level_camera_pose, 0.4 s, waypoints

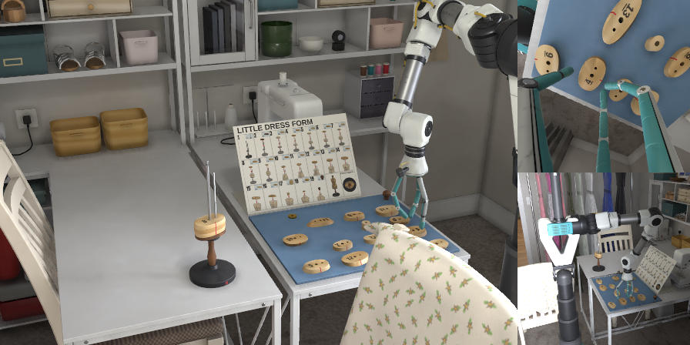R 455 881 1722, 0 100 0, -31 0 95, 47, tips 0 -72 199, 7 4 199, -8 4 199. Base. Camera 1698, -1 39 92, 100 1 0
R614720680500600500469500595047t500500500i500500500m500500500 B500500500

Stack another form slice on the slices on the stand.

R613729680500600500468500595047t500501500
